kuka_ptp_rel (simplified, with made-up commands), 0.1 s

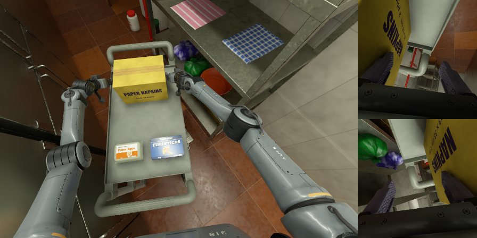R joints 60 2 -73 32 -13 -22 79, 797 -47 1014, 77 17 -62, -14 99 10, 91. L joints 48 15 4 33 -28 -34 12, 787 364 1016, 70 -14 -70, 9 99 -11, 91. Torso joints 602. Base. Camera 216 -7 1710, 37 -4 -93, -12 -99 0

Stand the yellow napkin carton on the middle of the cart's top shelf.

R: PTP_REL {A1 0.18, A2 1.18, A3 0.53, A4 2.64, A5 -0.85, A6 -1.56, A7 0.27}
R: GRIP(94.0)
L: PTP_REL {A1 -0.36, A2 0.06, A3 0.23, A4 2.02, A5 -0.72, A6 -1.49, A7 0.96}
L: GRIP(94.0)
